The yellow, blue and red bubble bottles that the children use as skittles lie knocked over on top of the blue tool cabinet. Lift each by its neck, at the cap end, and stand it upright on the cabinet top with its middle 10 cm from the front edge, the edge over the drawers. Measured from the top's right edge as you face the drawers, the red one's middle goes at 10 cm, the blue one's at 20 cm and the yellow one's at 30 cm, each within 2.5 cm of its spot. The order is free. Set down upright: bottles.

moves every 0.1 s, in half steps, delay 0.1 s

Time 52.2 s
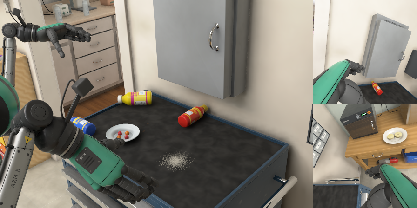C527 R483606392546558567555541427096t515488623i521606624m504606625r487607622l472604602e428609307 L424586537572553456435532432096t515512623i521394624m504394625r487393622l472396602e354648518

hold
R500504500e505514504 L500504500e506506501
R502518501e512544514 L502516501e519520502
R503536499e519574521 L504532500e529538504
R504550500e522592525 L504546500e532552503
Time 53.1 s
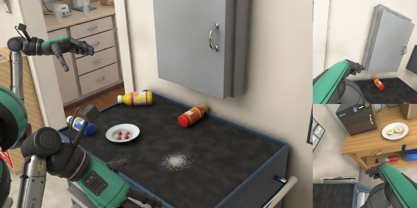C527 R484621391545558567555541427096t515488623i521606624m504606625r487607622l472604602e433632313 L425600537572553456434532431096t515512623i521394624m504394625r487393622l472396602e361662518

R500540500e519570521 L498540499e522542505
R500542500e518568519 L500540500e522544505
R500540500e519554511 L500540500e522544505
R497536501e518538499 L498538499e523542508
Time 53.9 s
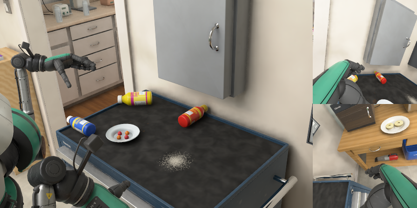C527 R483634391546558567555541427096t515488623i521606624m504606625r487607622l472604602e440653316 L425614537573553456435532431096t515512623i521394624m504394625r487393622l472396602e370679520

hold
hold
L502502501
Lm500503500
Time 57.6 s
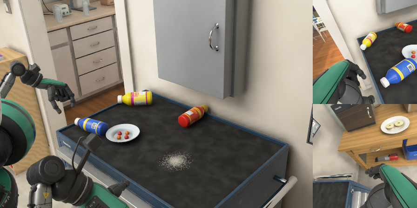C527 R483634392546558567555541427096t515488623i521606624m504606625r487607622l472604602e434648313 L404648542530591472432500427027t515482625i515424625m506456575r490460566l478461560e327662497

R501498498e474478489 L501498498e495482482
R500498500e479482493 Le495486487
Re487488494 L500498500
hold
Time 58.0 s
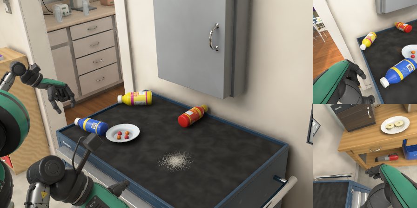C527 R483634391546558567555541427096t515488623i521606624m504606625r487607622l472604602e428644311 L404648541529591472432500427027t515482625i515424625m506456575r490460566l478461560e325659494

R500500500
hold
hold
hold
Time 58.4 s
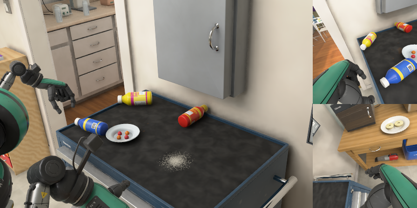C527 R483634391546558567555541427096t515488623i521606624m504606625r487607622l472604602e428643310 L404648542529591472432500427027t515482625i515424625m506456575r490460566l478461560e325658494

L513498510501492498500t500503499i500497500
L530498522503482497500
L547496533506474496500
L559494541507468494500t500501500
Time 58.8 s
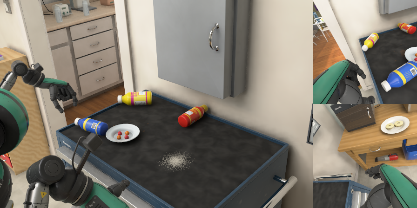C527 R483634391546558567555541427096t515488623i521606624m504606625r487607622l472604602e428643311 L407647544532591475436501423030t515484624i515422625m506456575r490460566l478461560e326658495

L568488549507466494500
L575484554509464495500
L578482557511464496500
L579482558511464496500
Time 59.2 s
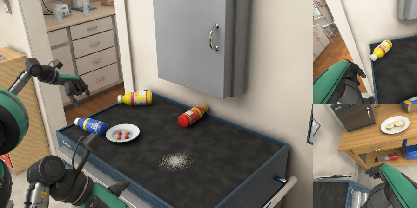C527 R483634391546558567555541427096t515488623i521606624m504606625r487607622l472604602e428643311 L420645554539591487455506411031t515485624i515421625m506456575r490460566l478461560e330655505

L580484556510464498500
L577488555510464498500
L569498547510464498500e550462556
L560508539510466498500e542466544
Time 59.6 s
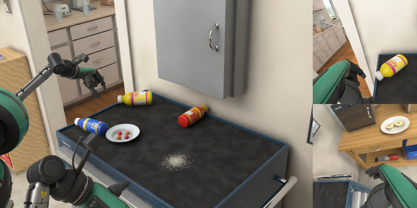C527 R483634392546558567555541427096t515488623i521606624m504606625r487607622l472604602e428643311 L436643566542591502478512403031t515485624i515421625m506456575r490460566l478461560e341648520

L544518525507474499500e530474531
L530524515505482498500e519484517
L515518506
hold
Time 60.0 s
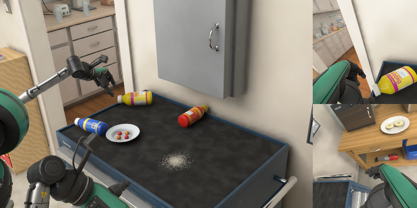C527 R483634392546558567555541427096t515488623i521606624m504606625r487607622l472604602e428643311 L446646572541590514496517402031t515485624i515421625m506456575r490460566l478461560e347643527

hold
hold
L512522503500498500500
L523546503499496502500
